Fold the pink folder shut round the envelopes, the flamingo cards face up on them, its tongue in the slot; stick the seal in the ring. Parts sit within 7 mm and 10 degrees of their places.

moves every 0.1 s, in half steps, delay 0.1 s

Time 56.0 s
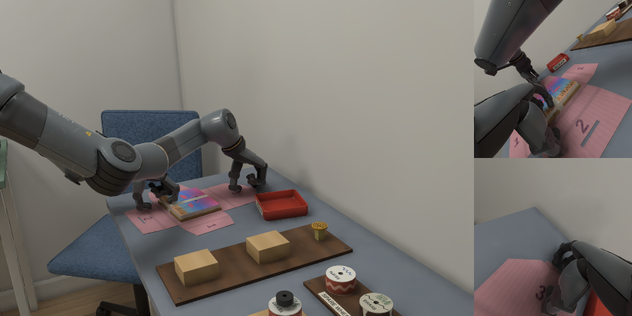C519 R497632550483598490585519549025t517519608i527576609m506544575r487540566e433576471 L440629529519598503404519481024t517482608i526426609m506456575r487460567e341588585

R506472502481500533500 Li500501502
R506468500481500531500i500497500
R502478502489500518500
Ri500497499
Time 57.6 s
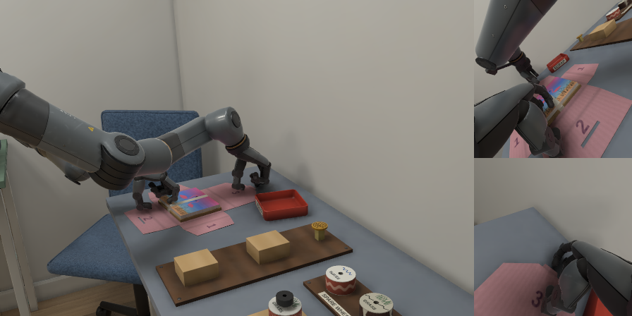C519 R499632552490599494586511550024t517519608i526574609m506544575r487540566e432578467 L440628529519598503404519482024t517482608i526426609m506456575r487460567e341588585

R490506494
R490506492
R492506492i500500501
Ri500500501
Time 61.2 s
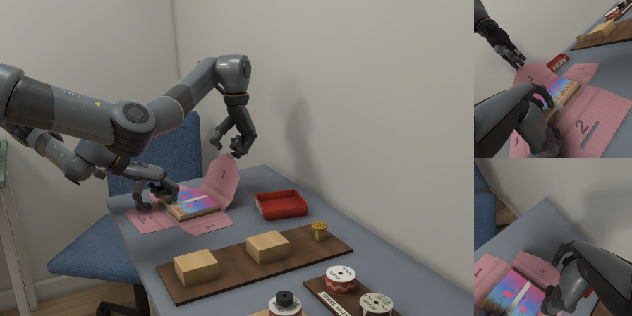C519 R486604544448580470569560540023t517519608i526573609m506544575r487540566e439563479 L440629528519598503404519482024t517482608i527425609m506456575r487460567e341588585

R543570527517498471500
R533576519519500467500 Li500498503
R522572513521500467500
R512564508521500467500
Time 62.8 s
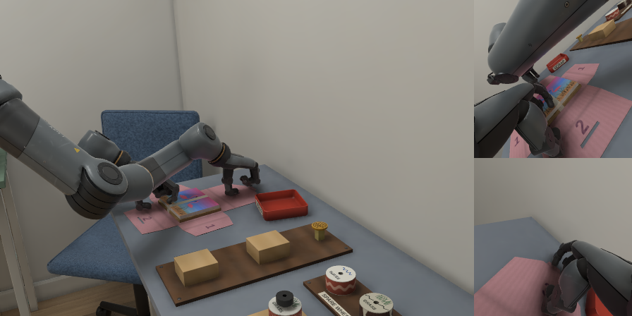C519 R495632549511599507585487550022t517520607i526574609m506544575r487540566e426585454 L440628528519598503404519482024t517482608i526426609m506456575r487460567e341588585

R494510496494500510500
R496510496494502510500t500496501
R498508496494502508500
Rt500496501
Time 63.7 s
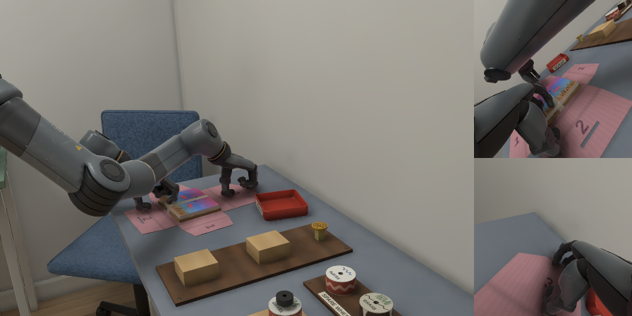C519 R493632548503600502586496550024t517518607i526574609m506544575r487540566e427584456 L440629528519598503404519482024t517482608i526426609m506456575r487460567e341588585

R518462507490500514500t500499501
R529464515489500516500t500502500
R533474517490500514500
R529484517492500512500t500502499
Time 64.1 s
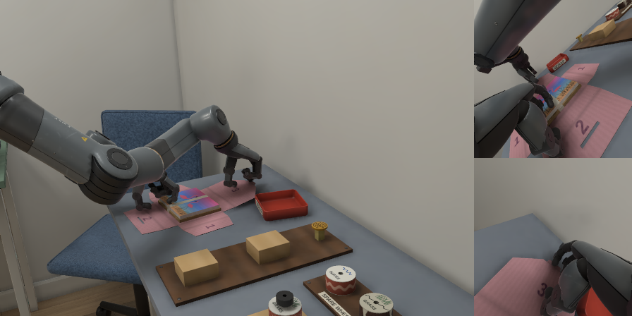C519 R497625550493600496586509550025t517517608i526574609m506544575r487540566e433578464 L440629528519598503404519482024t517482608i526426609m506456575r487460567e341588585

R520494511
R510498506498500502500
hold
hold
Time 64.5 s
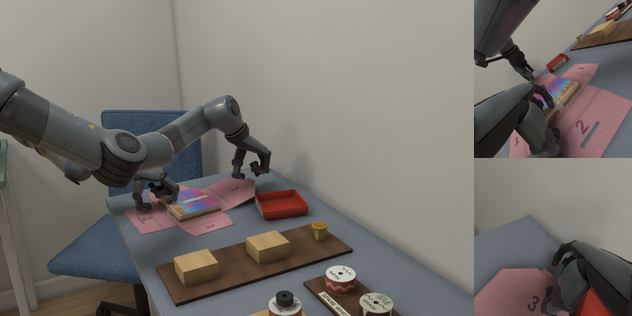C519 R499624552488599493586514550024t517519608i526574609m506544575r487540566e434575468 L440629528519598503404519482024t517482608i526426609m506456575r487460567e341588585

hold
R502520498502500498500 Li500498503
R502534494504502496500
R500538494
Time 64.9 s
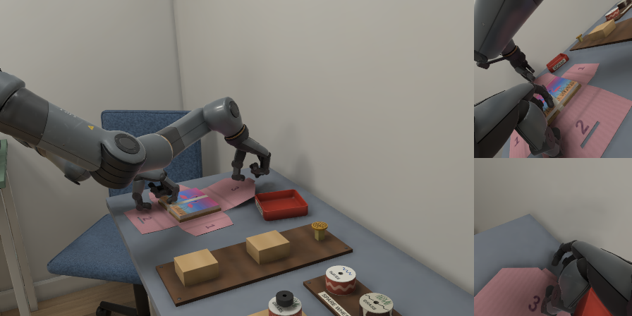C519 R499627551490599494586512549024t517519608i526574609m506544575r487540566e433577467 L440629528519598503404519482024t517482608i526426609m506456575r487460567e341588585

R502530496502502496500
R502524498502502496500
R500518498
R496512496
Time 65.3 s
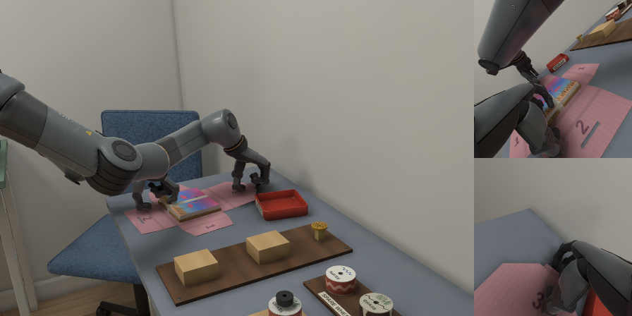C519 R499632551492600495587509548024t517519607i526574609m506544575r487540566e432579466 L440629528519598503404519482024t517482608i526426609m506456575r487460567e341588585

R492508494
R488506492
R488506490502500500500
R492508494504500494500i500500501
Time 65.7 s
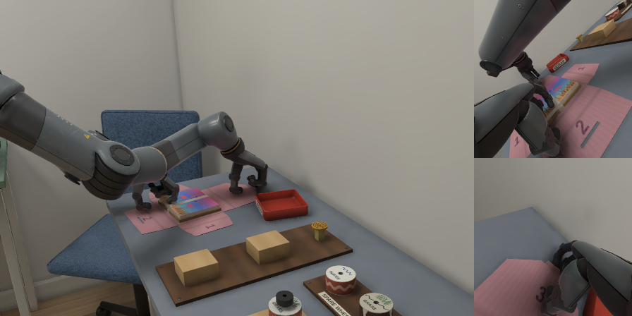C519 R497633549493600496587508549025t517519607i527575609m506544575r487540566e431581463 L440628528519598503404519482024t517482608i526426609m506456575r487460567e341588585

R496508496506500488500
R496506498506500488500
R496504498506500490500i500499500e495506478 Li500497502
R496502498506500492500t500503500i500496499m500500498r500500499
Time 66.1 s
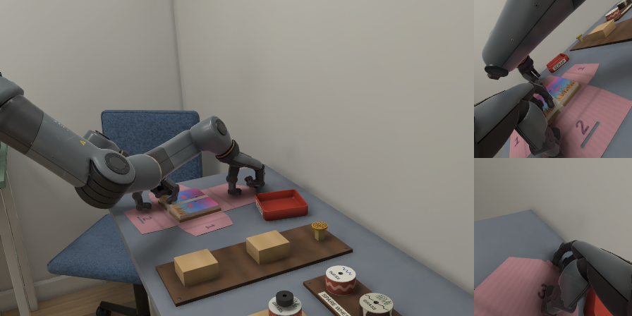C519 R497633549502600501587498548025t517519607i527577610m506544575r487540566e429583459 L440629528519598503404519482024t517482608i526426609m506456575r487460567e341588585

R496502498506498492500i499495498m500500497r500500498
Rt500503500m500500497r500500497
R498504500m500500497r500500497
R498504500500500500500m500500497
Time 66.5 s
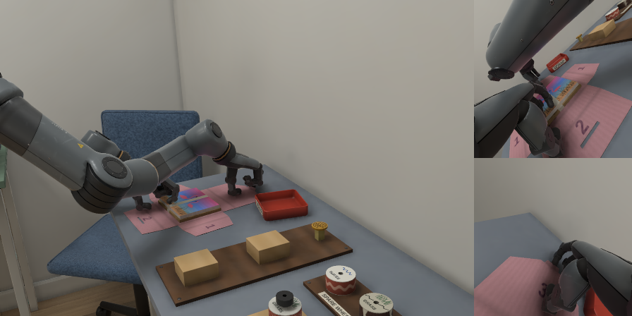C519 R497632549506600503587493549022t517522607i527576609m506544572r487540563e428584457 L440629528519598503404519482024t517482608i526426609m506456575r487460567e341588585

R498504500t500502500m500500497r500501498
Ri499494498m500500497r500501498
Rt500502499m500500497r500500497
R498504500500500500500t500501500m500500497r500500497
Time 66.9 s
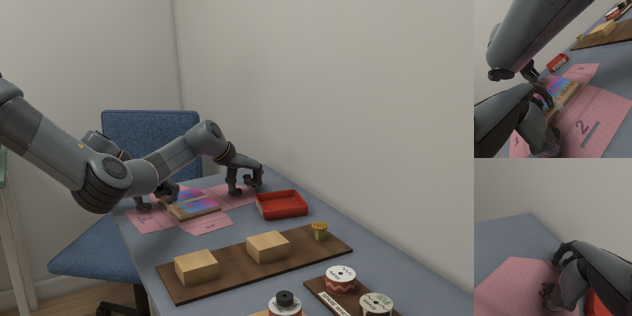C519 R497632549506600503587493549020t517524607i527576609m506544568r487541561e428584457 L440629529519598503404519482024t517482608i526426609m506456575r487460567e341588585

R496504498502500498500t500499500i500495499m500500497
R494502498502500496500t500494501i500498500m500499508r500499506
R494502496502500496500m500500509 Li500497503
R492504496i500497500m500500506
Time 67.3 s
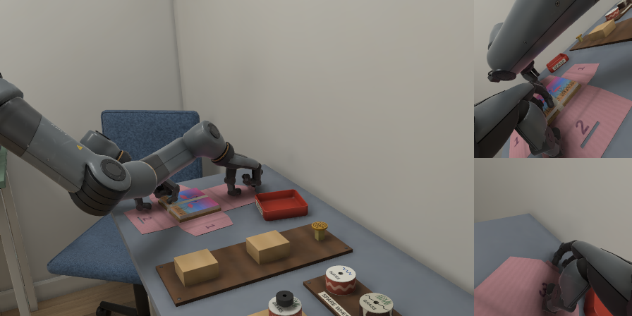C519 R496632549508600505587491548022t517521607i527577609m506543570r487540562e427584456 L440629528519598503404519482024t517482608i526426609m506456575r487460567e341588585

R492504496500498502500t500497500i500496499m500501502r500501503
R492506494498498504500i500494499
R490508494494500506500t500499500
R490510494494500508500t500500501i499493498
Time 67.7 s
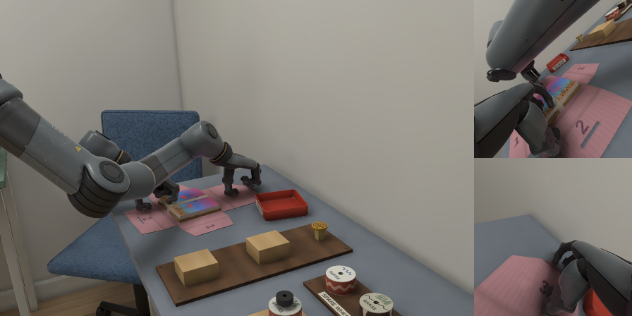C519 R495632548507600504587492548026t517518607i527576609m506544574r487540567e427585455 L440629528519598503404519482024t517482608i527426609m506456575r487460567e341588585

R494510496496500508500i499494499 Li500498503
R498508498496500506500
R498506498
Rt500499500i500501500 Li500498503
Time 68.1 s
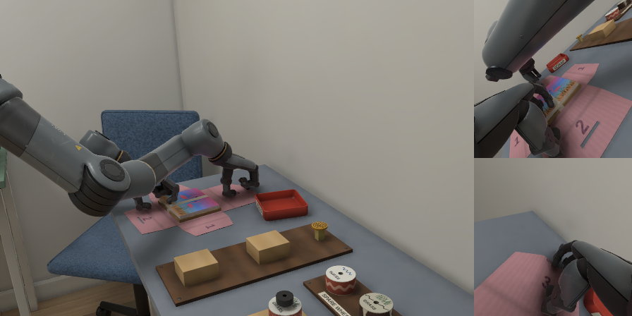C519 R493632547503600502587497548021t517519608i526570608m506544575r487541567e427584455 L440629528519598503404519482024t517482608i526426609m506456575r487460567e341588585

hold
R502506500i500502500
Ri500502501
R502502500i500503502 L502502500500500500500
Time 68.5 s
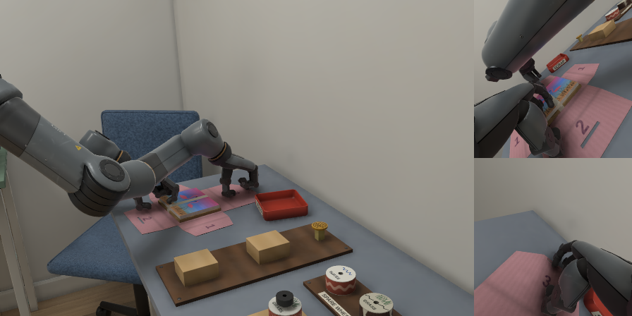C519 R493633547503600502587497548022t517519607i526571608m506544575r487541567e427584455 L440628528519598503404519482024t517482608i526426609m506456575r487460567e341588585

Rt499498501i500504502
hold
Rt500499500i500504501
Li500499500
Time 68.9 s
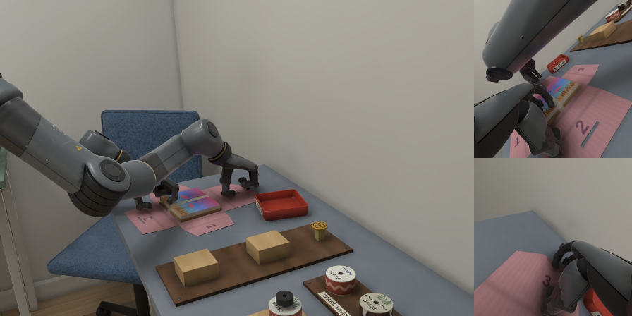C519 R493632547503600502587497548024t517518608i526573609m506544575r487541567e427584455 L440628528520598503404520482024t517482608i526425611m506456575r487460567e341588585

Ri500504501
R502506502t500501500
R502508502 Li500499500
hold
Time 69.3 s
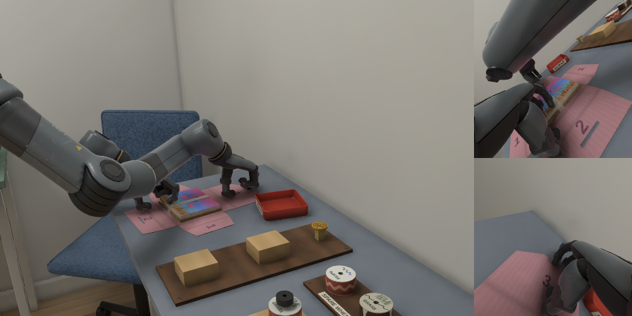C519 R493633547503600502587497548025t517518607i527575609m506544575r487541567e427584455 L440628528520598503404520482024t517482608i527425610m506456575r487460567e341588585

Li500500499
Ri500501501
Rt500500501 Li500501499
R502504500500498500500i500500501 L502502502
R498482496498490502500 Li500501500
R492454490494482504500i500501500 Li500501500
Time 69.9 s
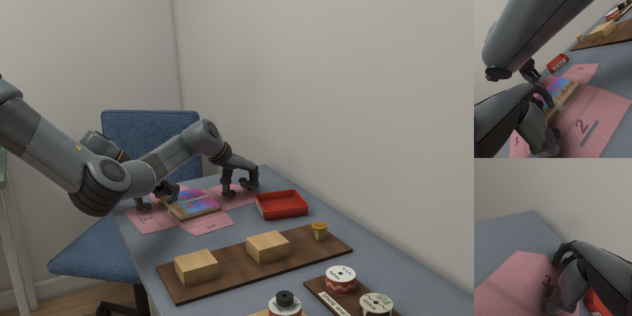C519 R493632547502600502587497550025t517519608i527575610m506544575r487541567e428584454 L440629528519598503404519482025t517482608i527425609m506456575r487460567e341588585

R475444477494476506500i500499499 Li500501500
R457454457494472506500 L498498502500498500500
R442474444494470506500 L496484506498488504500
R436486436492470506500 L494468510494476508500
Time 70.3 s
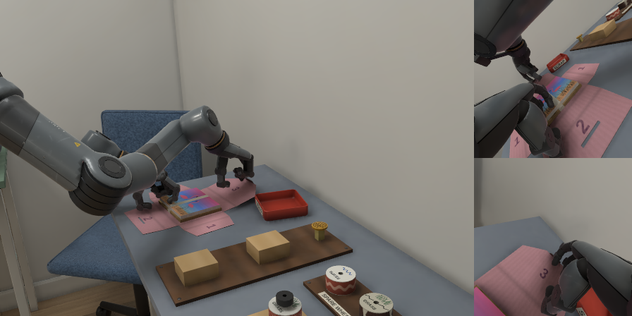C519 R487622541499600498576502565024t517519608i527575609m506544575r487541567e429579442 L440628529519598503404519480024t517482608i526426609m506456575r487460567e341588585

R434494432492470508500 L487466524494470508500
R436496432494470508500 L479476543494468508500
R440508440494470508500 L474488555494468510500e482504509
R448522452492470508500 L470494557494468510500e480504511
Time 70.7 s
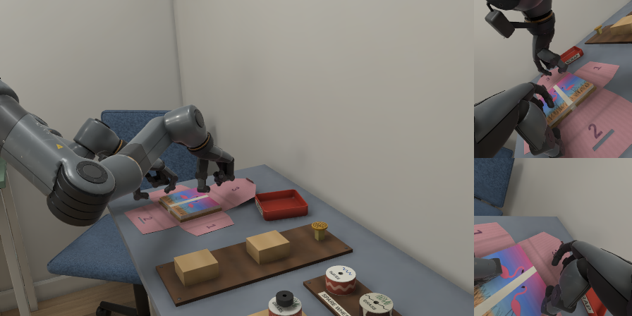C519 R475621528496600493562507578024t517519608i526574609m506544575r487541567e426576429 L437622534513599502409512462024t517482608i526426609m506456575r487460567e340590584

R469534469494476506500 L470496559494468508500
R488540486496482504500 L472496559494468508500
R498534496496488504500 L474498559492468510500
R500524500498494502500 L474500555492468510500
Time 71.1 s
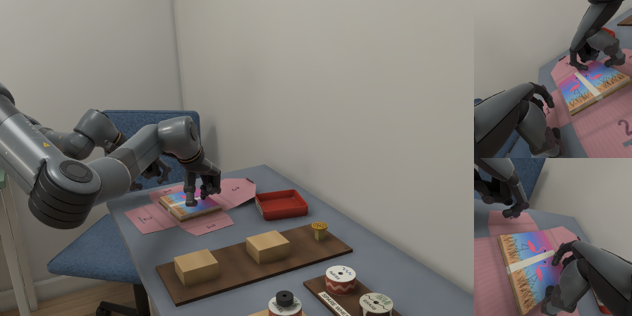C519 R467627521494599489545513588024t517519608i526574608m506544575r487541567e424573423 L430621548505600498421503438024t517482608i526426609m506456575r487460567e334591586

R498522498498496502500 L478510547494468510500
L483524537494468510500
R496518494496500502500i500503503 L493536522494470510500e502508486
Ri500504504 L498540512496474508500
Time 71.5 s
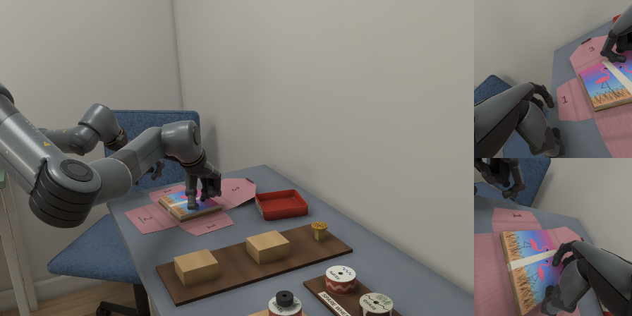C519 R468628521495599489543512590023t517519608i526572606m506544575r487541567e424573423 L425624557499600493438494421024t517482608i526426609m506456575r487460567e332594583

L502534504498482506500
Ri500504505 L502526502498488504500
Ri500505505 L502514500
L502506500500498500500
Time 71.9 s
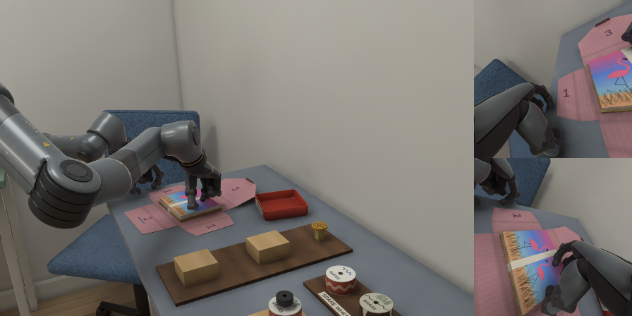C519 R467628521495599490543512589023t517519608i526572607m506544575r487541567e424573423 L425631558496599491449490415024t517482608i526426609m506456575r487460567e333595581

R498520496i500505505
Ri500506505
hold
Ri501507505
hold
Ri501508504 L504502504
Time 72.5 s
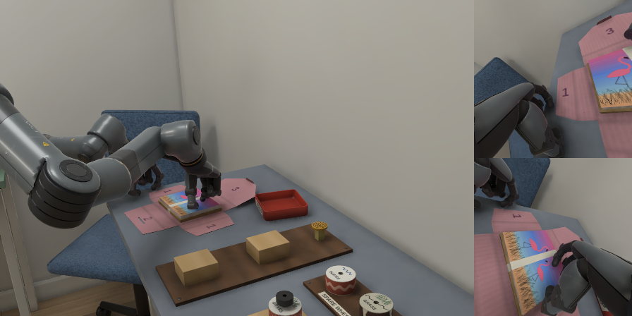C519 R468627521495599490543511590023t517519608i526572609m506544575r487541567e424573423 L425631558497600491449490414024t517482608i526426609m506456575r487460567e333595580

Ri501508504
Ri501509504 L504502502
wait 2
R498520498i501509504 L512498492
R498518498 L520494485498498502500
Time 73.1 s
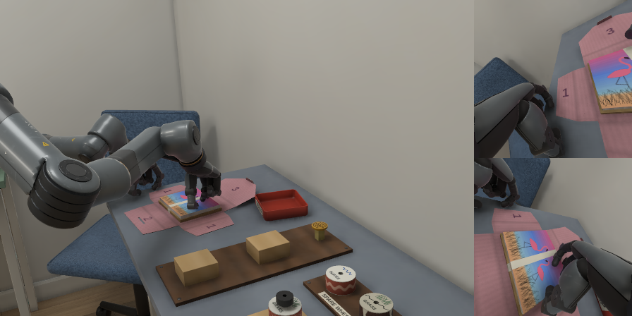C519 R467627521495599490543511590023t517519608i526573609m506544575r487541567e424573423 L425631558497600491449490414024t517482608i526426609m506456575r487460567e334595580

Ri501510504 L514490490492502506500
R498518498 L506484500484508509500
L502474504484512509500
L502468504490514506500
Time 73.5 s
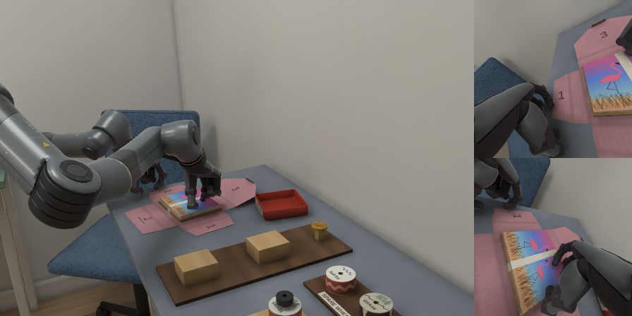C519 R467627521495599490543512590024t517519608i526574609m506544575r487541567e424573423 L427628555492598484447482417024t517482608i526426609m506456575r487460567e336594580

L506464496498514502500
Ri501510504 L508464490504514498500
L511468484508514496500e516488509
L513476482508514494500e516488507
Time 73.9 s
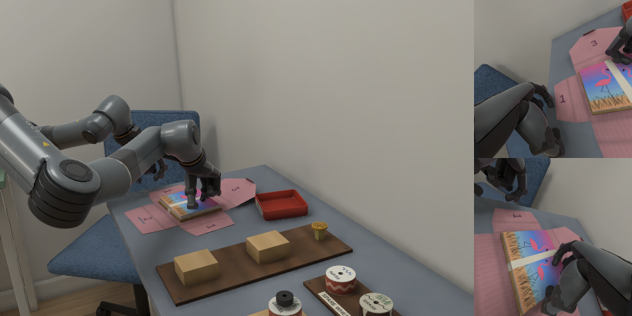C519 R467627521495599489543512589024t517519608i526574609m506544575r487541567e424573423 L428620554490598484438482423024t517482608i526426609m506456575r487460567e339592581

L515484479508514494500e514490504
L515492477506512494500
Ri501511505 L515500477504512496500
L515506477504510496500
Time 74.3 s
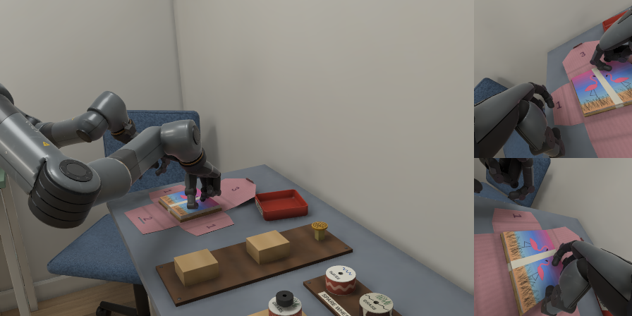C519 R467627521495599489543512589024t517519608i526574609m506544575r487541567e424573423 L430617550493599490431488428024t517482608i526426609m506456575r487460567e341590582

L510514488504510496500
L504520498502508498500
hold
Ri501511504 L502506504500502500500
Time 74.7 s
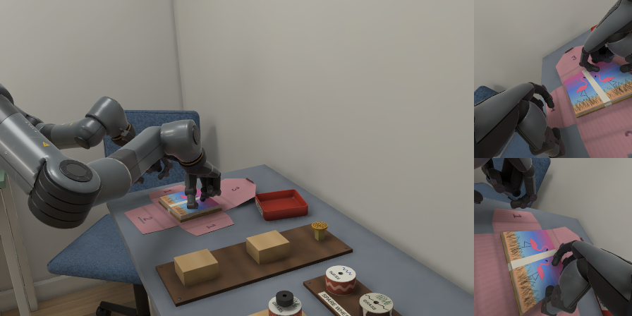C519 R467627521495599490543512590024t517519608i526574609m506544575r487541567e424573423 L432619547495600494426492433024t517482608i526426609m506456575r487460567e341590582

hold
hold
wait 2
L502504504
hold
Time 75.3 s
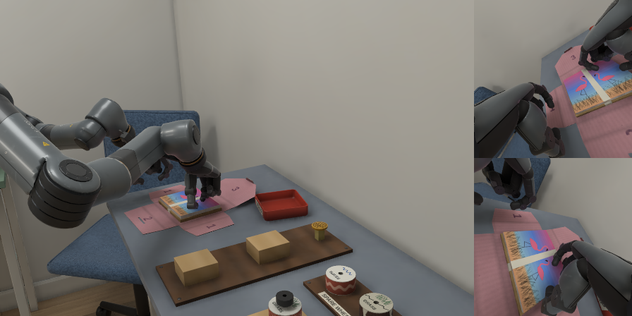C519 R467627521495599490543512590024t517518608i526574609m506544575r487541567e424573423 L432619547495600494426492434024t517482608i526426609m506456575r487460567e341590582

hold
hold
L493514520500488500500
L481526539500478502500
L474534549498472502500
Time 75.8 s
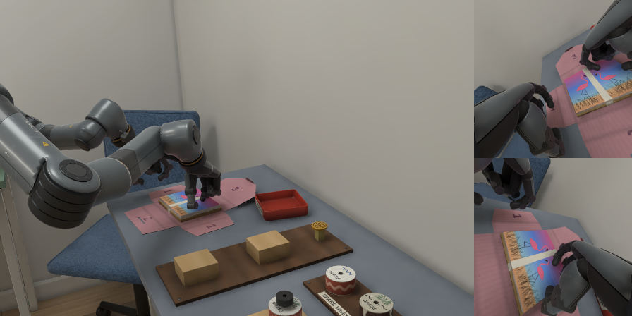C519 R467627521495599490543512590024t517518608i526574609m506544575r487541567e424573423 L430621550495600494429492430024t517482608i526426609m506456575r487460567e338592582

L473538545498472502500
L483538533500474502500e482508501
Ri501512504 L493536518500480504500
L498530510500486502500
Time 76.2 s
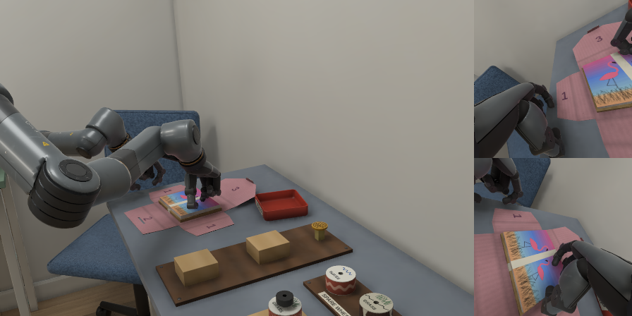C519 R467627521495599489543512589024t517518608i526574609m506544575r487541567e424573423 L425629558496600492445491417024t517482608i526426609m506456575r487460567e334594582

L500522504500490502500
L502512502
hold
L502508502498500500500i500499501
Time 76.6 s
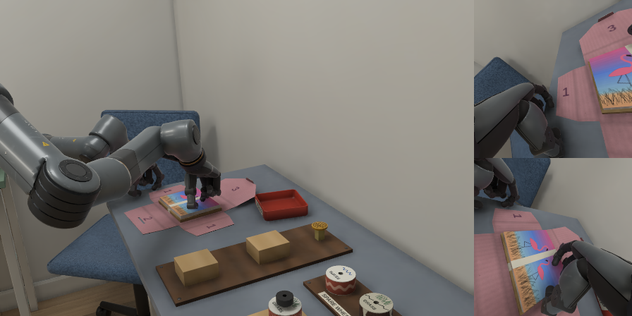C519 R467627521495599489543512590024t517518608i526574609m506544575r487541567e424573423 L425632558495600492450490414024t517482608i526426608m506456575r487460567e334594580

hold
Li500499502
L504506500
L510508492
